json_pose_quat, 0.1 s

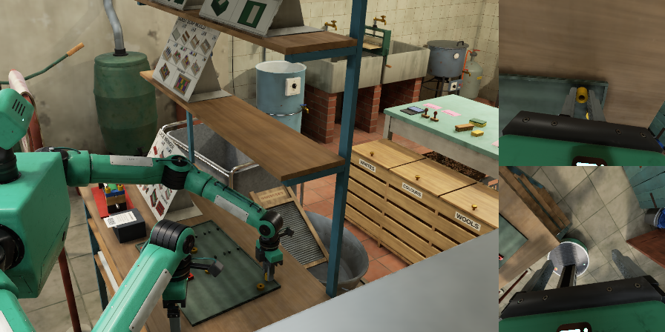R 506 -280 1186, 0 0 -100, 0 -100 0, 110. L 758 212 893, -1 0 -100, 41 -91 0, 21. Base. Camera 621 -1097 1957, 5 90 -44, 100 -5 0
{"right": {"position": [0.506, -0.280, 1.186], "rotation": [0.000, -1.000, 0.000, 0.001], "gripper": 0.110}, "left": {"position": [0.758, 0.212, 0.893], "rotation": [0.001, -0.978, -0.207, 0.004], "gripper": 0.021}, "base": [0.000, 0.000, 0.000]}

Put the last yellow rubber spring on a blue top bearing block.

{"right": {"position": [0.505, -0.280, 1.186], "rotation": [0.000, -1.000, 0.000, 0.000]}, "left": {"position": [0.759, 0.213, 0.927], "gripper": 0.000}}
